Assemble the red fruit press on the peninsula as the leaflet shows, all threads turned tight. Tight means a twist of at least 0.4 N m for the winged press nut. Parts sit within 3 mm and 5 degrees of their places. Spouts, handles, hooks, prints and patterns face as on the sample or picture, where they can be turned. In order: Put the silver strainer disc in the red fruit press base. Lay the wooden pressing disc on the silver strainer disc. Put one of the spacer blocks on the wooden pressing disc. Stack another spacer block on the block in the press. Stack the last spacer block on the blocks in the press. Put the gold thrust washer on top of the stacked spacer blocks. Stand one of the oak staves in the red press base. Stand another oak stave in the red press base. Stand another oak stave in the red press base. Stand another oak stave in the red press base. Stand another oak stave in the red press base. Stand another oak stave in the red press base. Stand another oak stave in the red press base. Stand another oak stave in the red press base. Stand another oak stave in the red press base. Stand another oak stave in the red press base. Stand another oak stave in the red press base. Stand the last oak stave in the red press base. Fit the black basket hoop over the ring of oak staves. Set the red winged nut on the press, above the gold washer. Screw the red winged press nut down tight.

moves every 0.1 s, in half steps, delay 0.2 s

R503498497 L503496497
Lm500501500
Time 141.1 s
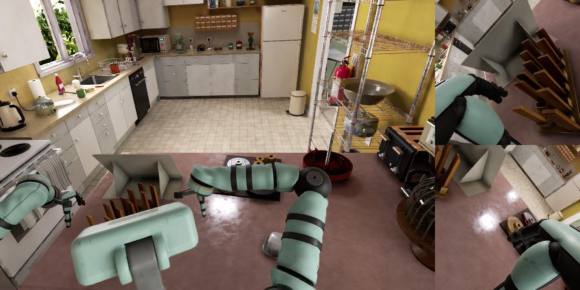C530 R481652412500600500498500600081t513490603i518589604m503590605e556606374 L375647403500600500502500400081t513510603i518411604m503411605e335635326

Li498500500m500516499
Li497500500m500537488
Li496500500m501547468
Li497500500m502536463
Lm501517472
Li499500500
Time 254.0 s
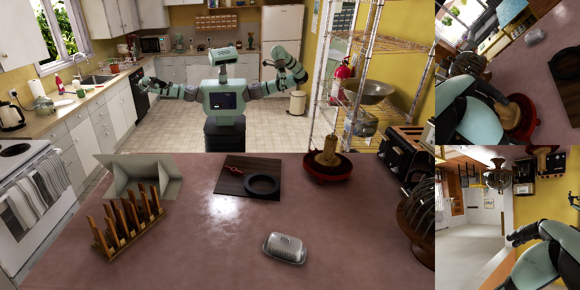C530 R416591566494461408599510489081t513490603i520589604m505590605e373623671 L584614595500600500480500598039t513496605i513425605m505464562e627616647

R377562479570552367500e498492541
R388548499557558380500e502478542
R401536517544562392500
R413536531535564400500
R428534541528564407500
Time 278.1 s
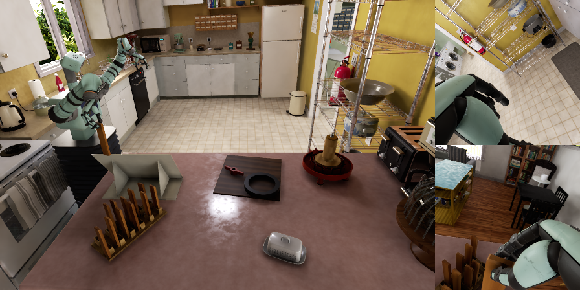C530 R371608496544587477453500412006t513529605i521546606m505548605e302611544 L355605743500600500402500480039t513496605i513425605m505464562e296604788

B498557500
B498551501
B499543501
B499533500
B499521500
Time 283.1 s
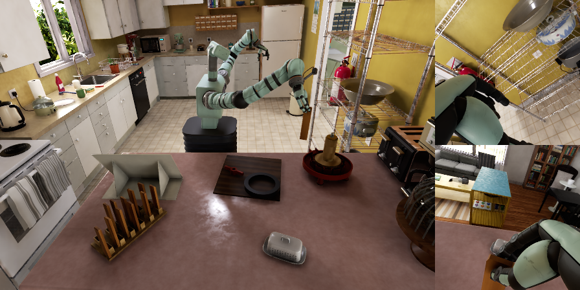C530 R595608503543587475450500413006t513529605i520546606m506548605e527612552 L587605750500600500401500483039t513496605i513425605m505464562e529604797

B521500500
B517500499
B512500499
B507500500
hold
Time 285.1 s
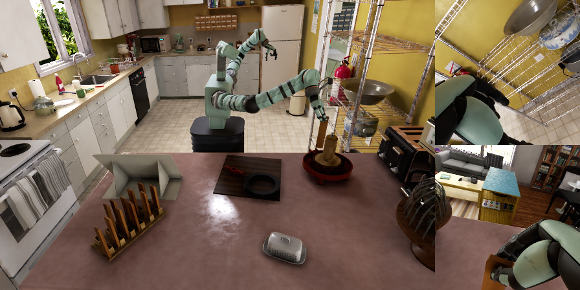C530 R614625504544587477455500411006t513529605i520546606m506548605e538620548 L598605748500600500401500483039t513496605i513425605m505464562e540604795

R536588515501490499500
R536588515500490500500
R539586518500492500500
R547574529500492500500
R549556539500492500500
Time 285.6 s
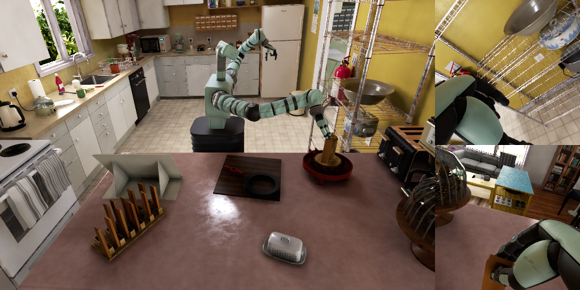C530 R625649508546587482463500407006t513529605i520546606m506548605e541630548 L598605748500600500401500483039t513496605i513425605m505464562e540604795

R540534539
R529518530500498500500
R514508517500498500500
hold
hold
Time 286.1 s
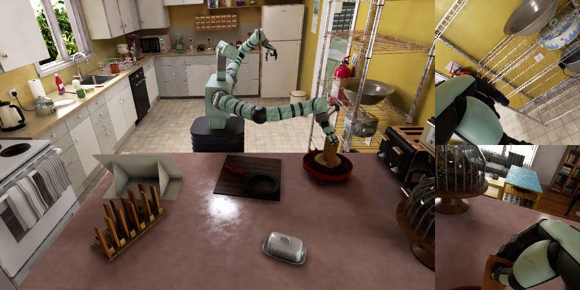C530 R635658517546587483467500406006t513529605i520546606m506548605e549635554 L598605748500600500401500483039t513496605i513425605m505464562e540604795

hold
hold
hold
R499502501
hold
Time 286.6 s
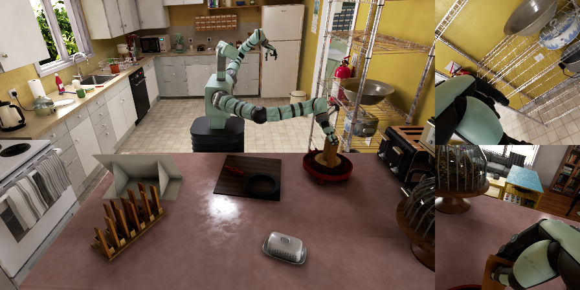C530 R635658517546587484467500406006t513529605i520546606m506548605e549635554 L598605748500600500401500483039t513496605i513425605m505464562e540604795

R496502501
Rt505514495m499497499
R497502500
hold
R494500503500504497500
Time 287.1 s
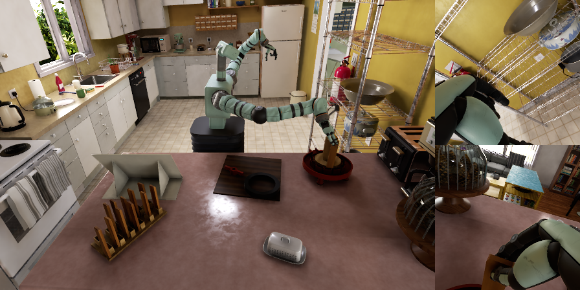C530 R635659517546587484467500406006t513529605i520546606m505548605e549635554 L598605748500600500401500483039t513496605i513425605m505464562e540604795

R489500503502512496500e497490500
R484504501502514496500e500494500
R486508502500514494500e500502500
R489512503500510497500
R493518501
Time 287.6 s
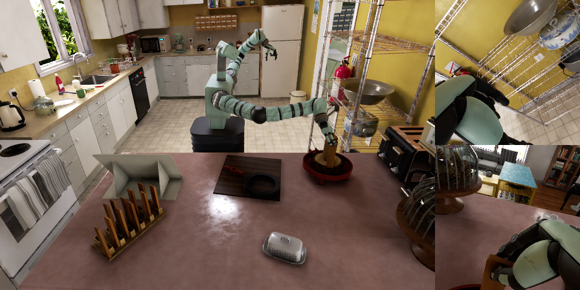C530 R633659517548585480458502409006t513529605i520546606m505548605e548634553 L598605748500600500401500483039t513496605i513425605m505464562e540604795

R496520501
R499524501
R499526501
R497528503
R496524501t503515496
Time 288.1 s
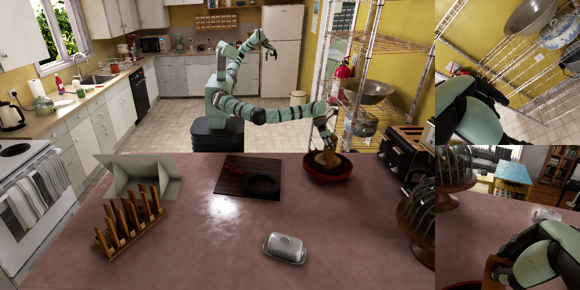C530 R632665517547586479457502410006t513529605i520546606m505548605e548637553 L598605748500600500401500483039t513496605i513425605m505464562e540604795

hold
hold
hold
hold
R500502500t501507498i499494498m500498500
Rt500499500i500499500m500499500
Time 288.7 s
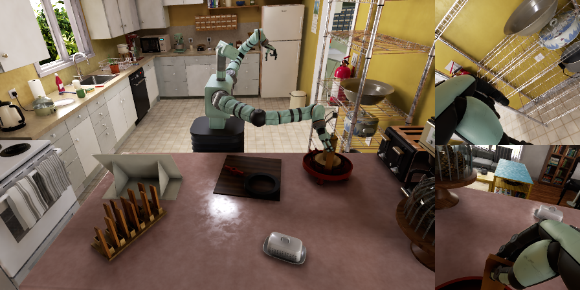C530 R632668517547586479457502410006t513529605i520546606m505548605e547638552 L598605748500600500401500483039t513496605i513425605m505464562e540604795

R497500500i500501500m500501500
Rt500499500i499502500m500502500
Rt500499500i500502500m500503500
Rt500498500i500503500m500503500
Rt500494499i500509499m500507499
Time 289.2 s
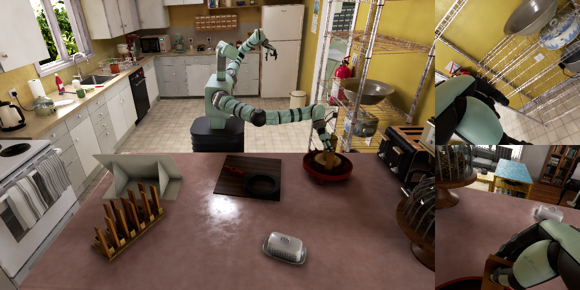C530 R632668517547586479457502410010t513526605i520548606m505550606e547638553 L598605748500600500401500483039t513496605i513425605m505464562e540604795

Rt500495499i500508499m500505499
Rt500497500m500504500
Rt500499500i500502500
hold
hold
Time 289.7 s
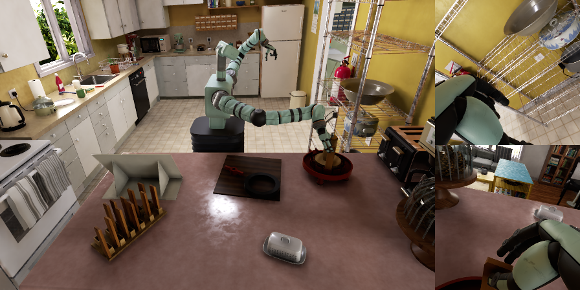C530 R632668517547586479457502410022t513521605i520557605m505556605e547638553 L598605748500600500401500483039t513496605i513425605m505464562e540604795

hold
hold
hold
hold
hold
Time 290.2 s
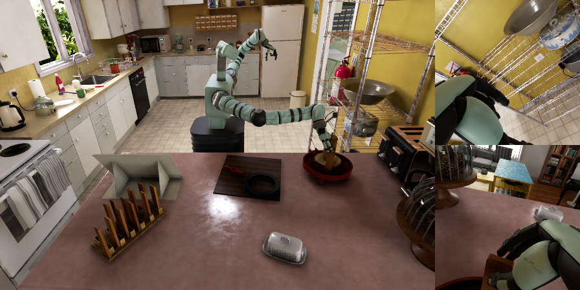C530 R632668517547586479457502410022t513522605i520557605m505557605e547638553 L598605748500600500401500483039t513496605i513425605m505464562e540604795

hold
R497484500
R497466500t500501500m500499500
R492446494500502500500
R483430488500504500500t500502500i500498500m500498500
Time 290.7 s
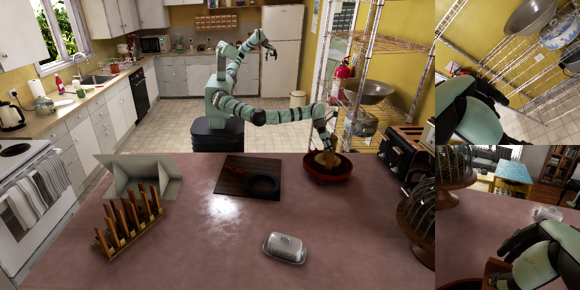C530 R632664517547586479457502410022t513522605i520557605m505557605e547637553 L598605748500600500401500483039t513496605i513425605m505464562e540604795

R469428474500508500500t500505499m500498499
R457434461500512500500t500502500m500498500
R453438456499512501500t500503500m500499500 L497502500
R456446459499512501500t500507498i499497499m500497499
R464458468500510500500t500501500i500499500m500499500
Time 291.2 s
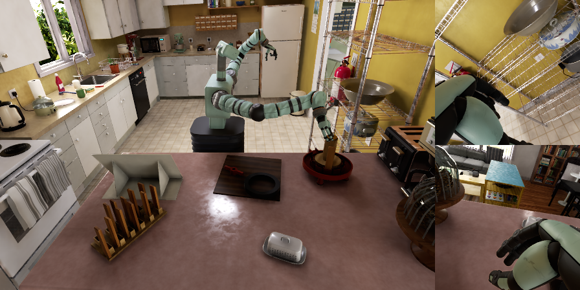C530 R624645508545586475450502414017t513525605i520555605m505554605e545629551 L598605748500600500401500483039t513496605i513425605m505464562e540604795

R475470480500506500500t500499500i500499500
R486484491
R493496498499502501500
hold
R499502501500500500500t500499500
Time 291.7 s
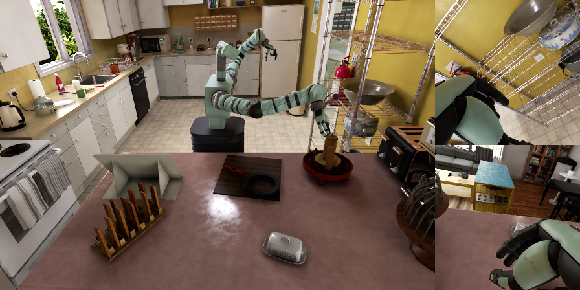C530 R619638503543586473445501416014t513526604i520553605m505553605e543625550 L598605748500600500401500483039t513496605i513425605m505464562e540604795

hold
hold
hold
B498500500
B493500500
B488500501
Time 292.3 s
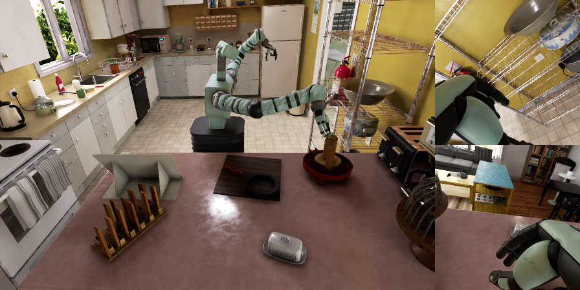C530 R619638503543586473445501416015t513525604i520553605m505553605e543625550 L598605748500600500401500483039t513496605i513425605m505464562e540604795

B483500501
R489498503 B478500501
B474500501
B469500502
B465500502
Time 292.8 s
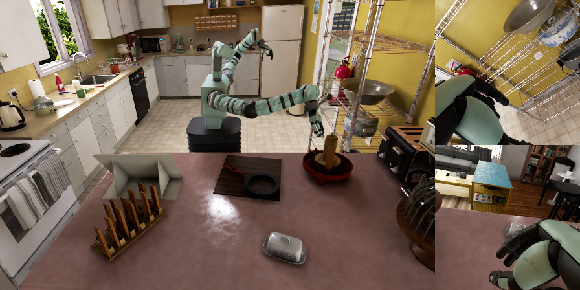C530 R609638505543586473445501416015t513525604i520553605m505553605e533625552 L587605750500600500401500483039t513496605i513425605m505464562e529604797

B461500502
B457501502
B452501502
B449500502
B445500503
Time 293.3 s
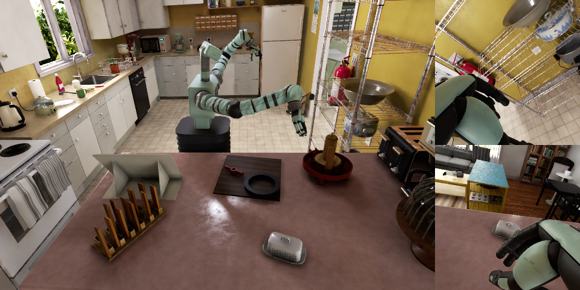C530 R588638509543586473446501416015t513525604i520553605m505553605e512625555 L565605754499600500402500482039t513496605i513425605m505464562e506604800

B442500503
B440500503
B437500503
B434500504
B432500504
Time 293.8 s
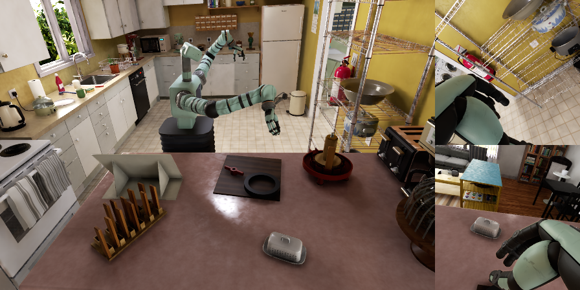C530 R557638514544586474447501415015t513525604i520553605m505553605e481625559 L531605758500600500402500481039t513496605i513425605m505464562e472604804

B431500503
B429501503
B428501504
B427500504
B427500504
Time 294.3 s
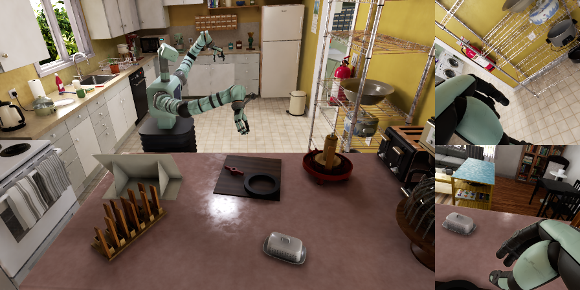C530 R521638520544586475448501414015t513525604i520553605m505553605e444625564 L491605764500600500402500480039t513496605i513425605m505464562e432604809

B427500504
B427500503
B427500503
B428500504
B429501504
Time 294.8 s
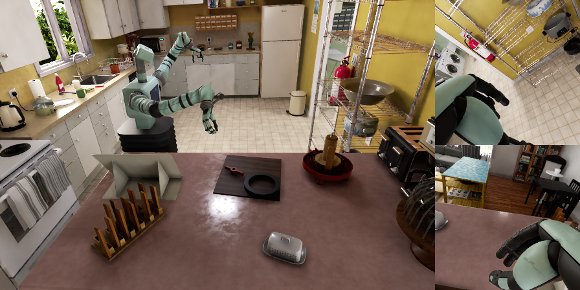C530 R482638525544586475449501414015t513525604i520553605m505553605e405625569 L449605769500600500402500478039t513496605i513425605m505464562e390604813

B431501503
B433500503
B435500504
B437500503
R510498493 B440500503
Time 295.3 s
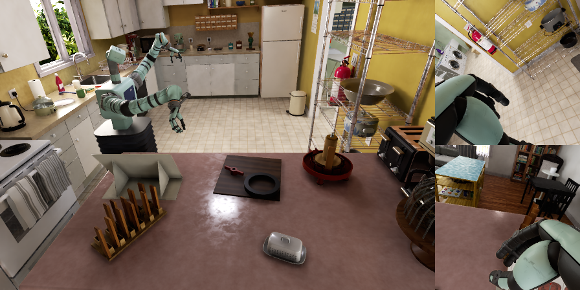C530 R446639531545586476451501413015t513525604i520553605m505553605e374626576 L410605773499600500403499477039t513496605i513425605m505464562e354604815

R500494492 B443500503
B445500503
B448500502
R520508492 B453500502
B457500502
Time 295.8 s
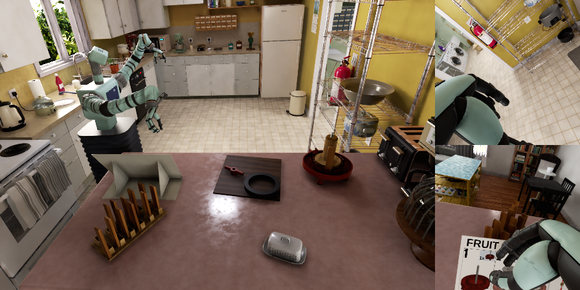C530 R415637534545586476452501412015t513525604i520553605m505553605e343625579 L376604777500600500403500476039t513496605i513425605m505464562e321604818

B461500502
B466501502
B471500502
R482492490 B474500501
R481488507 B478500501
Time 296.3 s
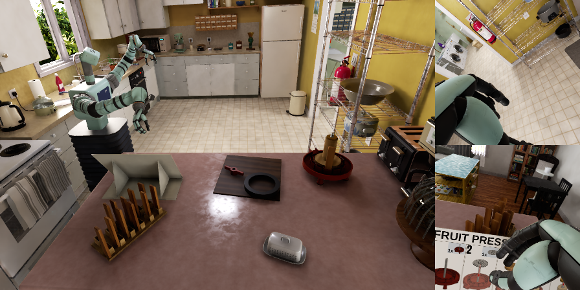C530 R400640535545586477452501412015t513525604i520553605m505553605e320625578 L359606778499600500403500475039t513496605i513425605m505464562e297604820

R490490518 B483500501
B488500501
B493501500
B498499500
B501492500
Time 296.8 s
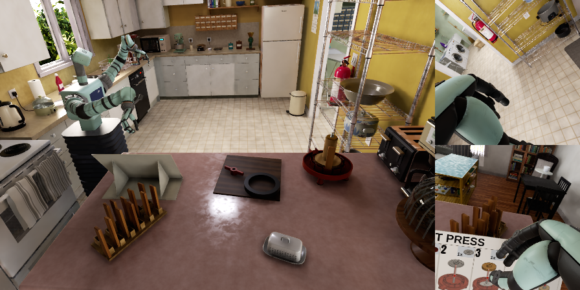C530 R389638537545586476453501412015t513525604i520553605m505553605e311625578 L347605780500600500403500475039t513496605i513425605m505464562e287604821

B502481501
B502470501
B502459501
B502450501
B503444501
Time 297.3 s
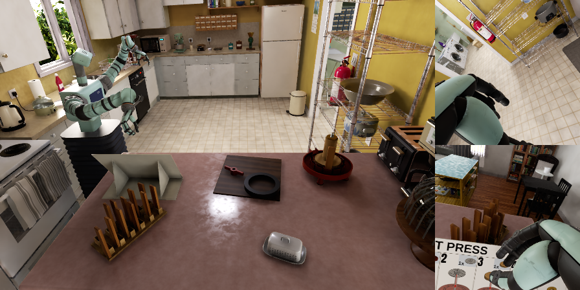C530 R390638526545586476453501412015t513525604i520553605m505553605e311625565 L348606768500600499403500475039t513496605i513425605m505464562e287603808

B504440501
B504437502
B504436502
B504438502
B503443501
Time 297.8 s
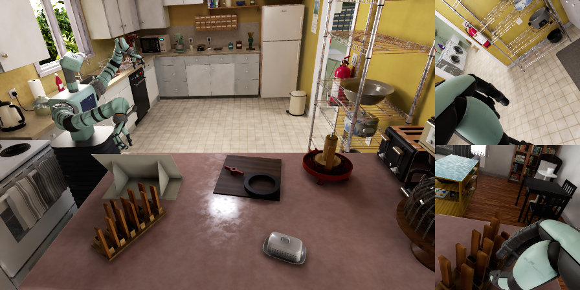C530 R392639492545586477453501412015t513525604i520553605m505553605e313625532 L349605734500600500403500474039t513496605i513425605m505464562e287604775

B503449501
B503457501
B502467501
B501478500
B500489500
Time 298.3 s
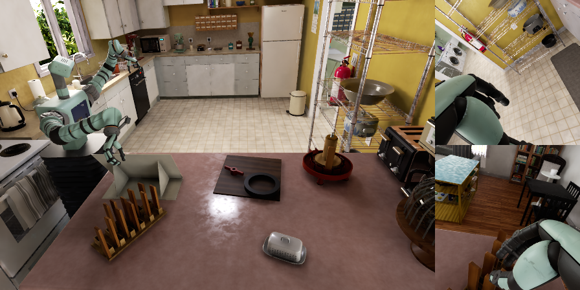C530 R393640465546586478454502411015t513525604i520553605m505553605e314625506 L349605706500600501404500474039t513496605i513425605m505464562e286604749

hold
hold
R496494504
hold
hold
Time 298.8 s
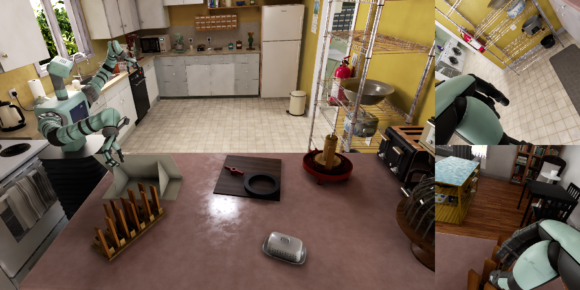C530 R393638464546586477454501411015t513525604i520553605m505553605e314625503 L348606706500600500404500474039t513496605i513425605m505464562e286604746

R495482491
R490456493500502500500
R486430494500504500500
R483412494500504500500
R480402491500504500500
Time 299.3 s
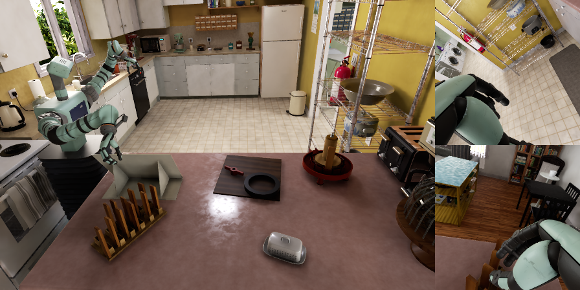C530 R392630461545586477452501412015t513525604i520553605m505553605e315621505 L349605705500600500404500474039t513496605i513425605m505464562e287604746

R478402485499506501500
R468410475499506501500
R458426465499506499500
R451478461499506499500
R449534461499506501500
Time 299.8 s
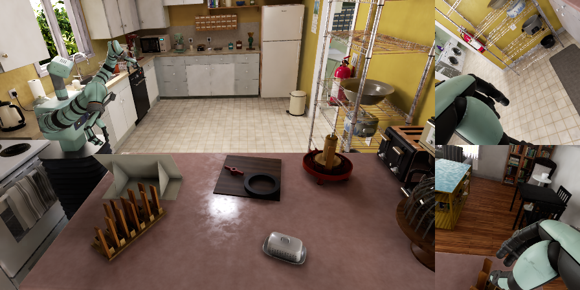C530 R385606456544587475448502414015t513525604i520553605m505553605e319605515 L349605706500600500404500474039t513496605i513425605m505464562e287604746

R458572465499506501500e448562431
R471590475500506500500e448556442
R479596487
R485596493501504501500
R486594497501506501500
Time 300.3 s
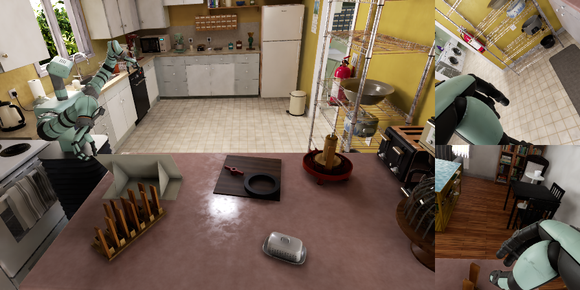C530 R376626447542586472444500417015t513525604i520553605m505553605e305619498 L349605705500600500404500474039t513496605i513425605m505464562e287604746

R486594497503506500500
R486596494501504499500
R489596494500504500500
R492592497501504501500
R496586498501504501500
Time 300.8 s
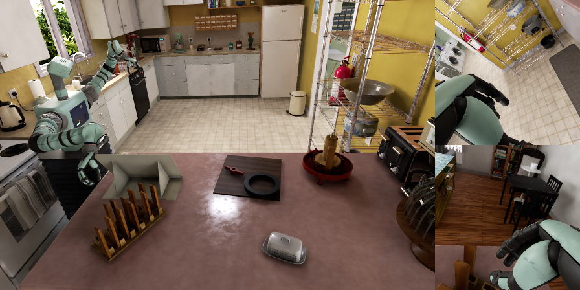C530 R373653446540587470440500420015t513525604i520553605m505553605e297629492 L349605705500600500404500474039t513496605i513425605m505464562e287604746

R497568500
R497546503500502500500
R497522503
hold
hold
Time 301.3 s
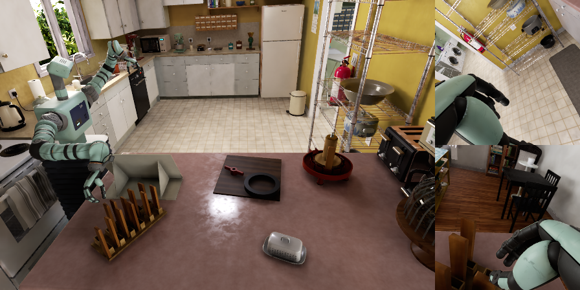C530 R372670445539587470438500422015t513525604i520553605m505553605e297635492 L349605705500600500404500474039t513496605i513425605m505464562e287604746

hold
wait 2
R499494501
R497492503
R497492503
hold
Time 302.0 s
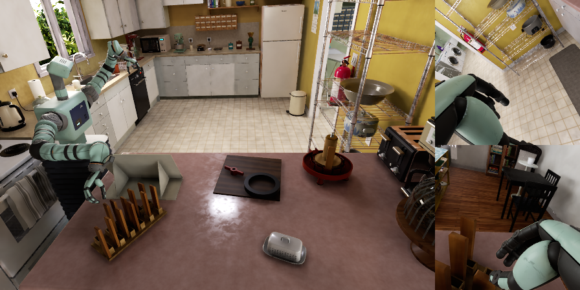C530 R372670445539587470438500421015t513525604i520553605m505553605e297635492 L349605705500600500404500474039t513496605i513425605m505464562e287604746

hold
R510510499
R520522498
R516530499
R506530500
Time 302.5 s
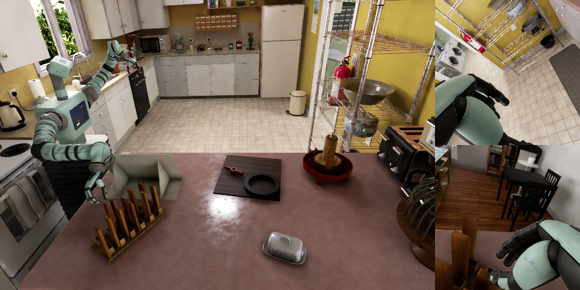C530 R375672445539587470438501422015t513525604i520553605m505553605e300637493 L348605705500600500404500474039t513496605i513425605m505464562e287604746

R494518497503500497500
R490506496504500496500
R492500497504500496500
R494502497
R497504500
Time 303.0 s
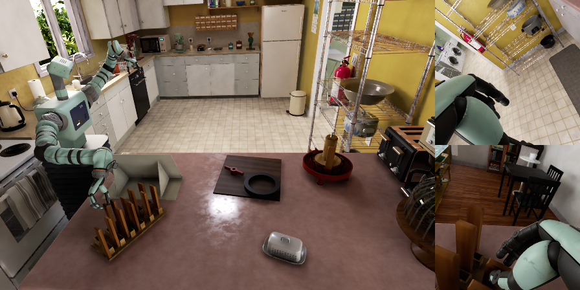C530 R375677444541587472438504422015t513525604i520553605m505553605e299639493 L348605705500600500404500474039t513496605i513425605m505464562e287604746

R499506501
hold
hold
hold
hold
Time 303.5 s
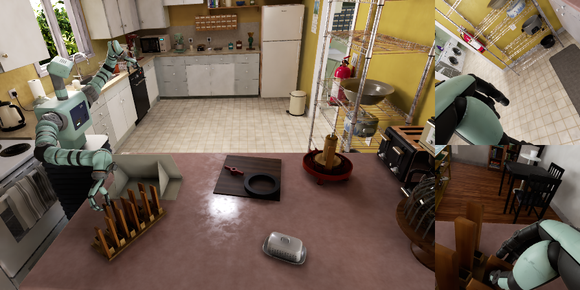C530 R375679444541587472438504422015t513525604i520553605m505553605e299639493 L349605705500600500404500474039t513496605i513425605m505464562e287604746

hold
Rt500504500i500496500m500495500
hold
Rt500504500i500496500
Rt500504500i500496500m500495500
Rt500499500i500495500m501500500
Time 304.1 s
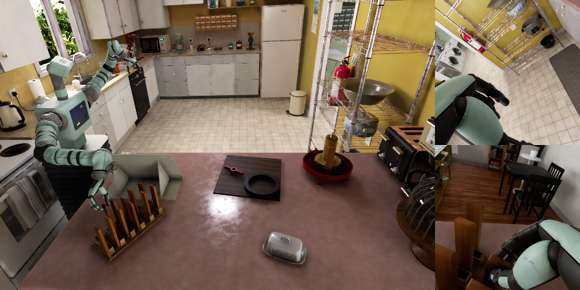C530 R375679444541587472438504422009t513528604i520550605m505549605e299639493 L349605705500600500404500474039t513496605i513425605m505464562e287604746

Rt500504499i499499500m500498499
Rt501510497i499498499m500496498
Rt502516494i499496497m499494496
Ri499494497
Rt501515495i499493498m500492497
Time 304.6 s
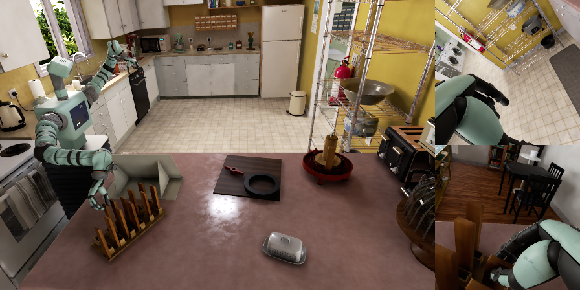C530 R375679444541587472438504422007t513529604i520549605m505548605e299639493 L349605705500600500404500474039t513496605i513425605m505464562e287604746

Rt501513496i498492498m500492497
hold
Rt501514495
R499492501
R499486501500498500500e500488500
